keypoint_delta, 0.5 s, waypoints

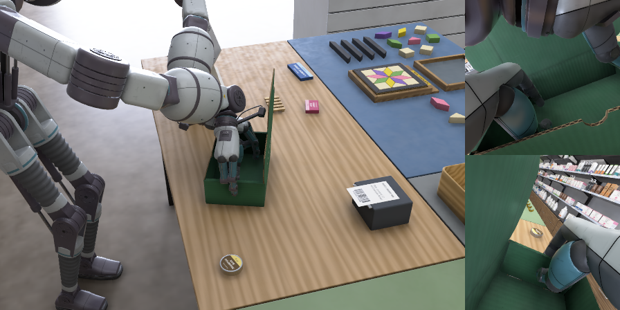R -27 883 1098, 7 94 -34, -20 -32 -92, 0, tips 21 49 151, 24 72 154, 9 56 79. L 9 915 1286, 35 91 -21, -93 36 2, 17, tips 24 -34 148, 22 -88 155, 9 -54 93. Base. Camera 941, -2 58 82, 100 4 0

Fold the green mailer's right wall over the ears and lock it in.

R503521501497498494497497494t501505498i502491497m500500499 L503524501477509502526489501t495526505i500500500m500500501
